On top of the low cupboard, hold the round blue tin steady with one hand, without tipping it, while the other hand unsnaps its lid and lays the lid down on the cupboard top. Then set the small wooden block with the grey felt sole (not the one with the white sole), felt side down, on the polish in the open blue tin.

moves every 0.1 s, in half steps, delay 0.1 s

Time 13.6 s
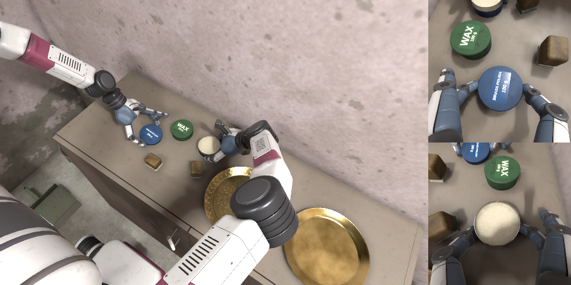C557 R507706376444577531544496590069t500453645i523577645m500539647r477587641e527620291 L450705390554582480457506410075t500549645i523414642m500456646r477419644e372597379

Rt500498500m500502500r500499500 L500500500t500502500m500498500
R500498500t500497500m500503500r500499500 L498490501t500504500m500497500
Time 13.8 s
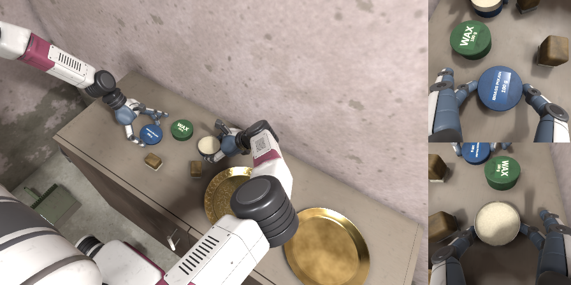C557 R507706376444577531544496590071t500451645i523577645m500541647r477588640e527620291 L450705390554582480457506410078t500550645i523414642m500454647r477419644e372597379

R500490500t500496500m500504500r500499501 L496476502t500504500i500501501m500497500
R506472498t500487501i500512494m500516500r500504498 L493454503t500510500i500492495m500489500r500489494
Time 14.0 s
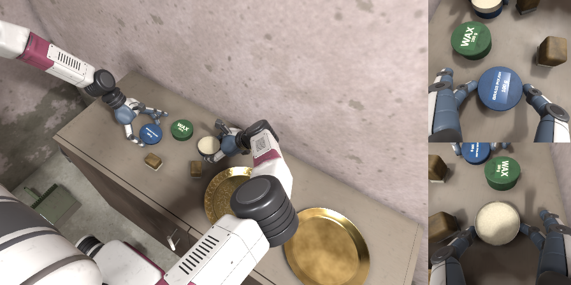C557 R507705376444577530544497590075t500450645i523577645m500542647r477587640e527619291 L449703390554582480458506410082t500552645i523414642m500452647r477419644e372595379

R509454494t500489500i500517491r500512492 L492442501t500507500i500490493m500491500r500487492
R513444490501502502500t500493500i500519489r500513491 L503448490501496497500i500492494r500488492
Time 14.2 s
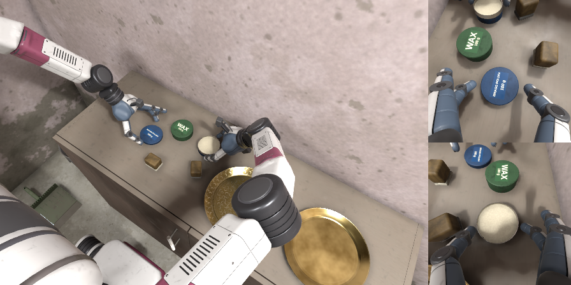C557 R508702376444577530544497590087t500445646i523582643m500549647r477589639e528618291 L449698391554582480458506410090t500556645i523411640m500447647r477414642e371592378

R517446484502504504500t500499499i500513491r500510492 L518464475500492496500t500490500i500488490m500504500r500487489
R532454472503508507500i500508493r500506495 L538480456499486492500t500490500m500511500
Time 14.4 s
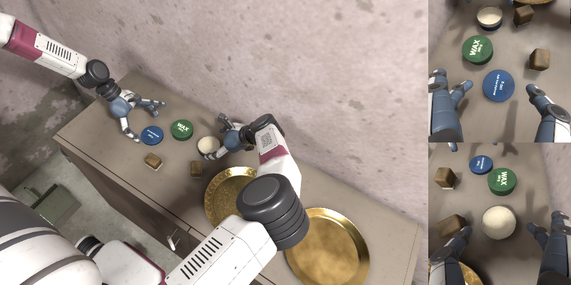C557 R509695375443576531545497589098t500441646i523594636m500556647r477598633e529613289 L449693389555581482460507409096t500558645i523406636m500444647r477409639e370588377

R545462458505514511500 L555488439500480489500t500492500m500510500
R561464443505520513500i500504497 L566492423501476487500t500498500m500505500
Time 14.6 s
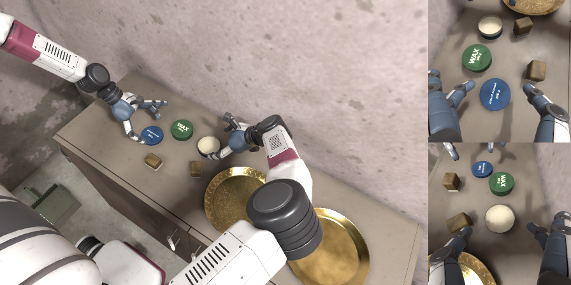C557 R513691371443574535549497587098t500441645i523597634m500557647r477601630e533609284 L454691384559579485465508407082t500550645i523399631m500450647r477404635e370586376

R568464433507524517500 L572492417500474485500t500501500i500499499m500502500
R568466433509524516500 L572490417500474483500
